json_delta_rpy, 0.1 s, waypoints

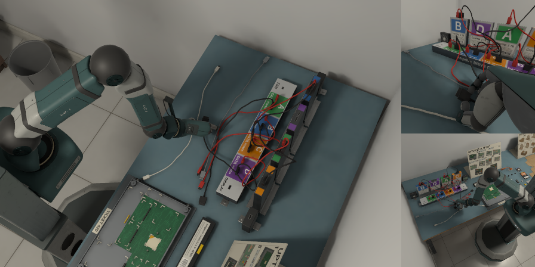R 466 -322 17, 56 11 -82, 18 -98 0, 9, tips 18 30 106, 18 63 108, 7 44 67. Base. Camera -136 -764 1431, 36 28 -89, 49 -87 -7

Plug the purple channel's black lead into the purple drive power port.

{"arm": {"position": {"x": 3.0, "y": -10.7, "z": 84.2}, "rotation": {"roll": -0.2, "pitch": 0.8, "yaw": 0.8}, "grip": 0.06, "thumb": {"thumb_x": 0.0, "thumb_y": 1.0, "thumb_z": -0.4}, "index": {"index_x": 0.0, "index_y": -3.5, "index_z": -1.5}, "middle": {"middle_x": 0.0, "middle_y": -0.1, "middle_z": 0.2}}, "base": {"forward": 0.7, "left": 0.0, "turn_left": 0.0}}
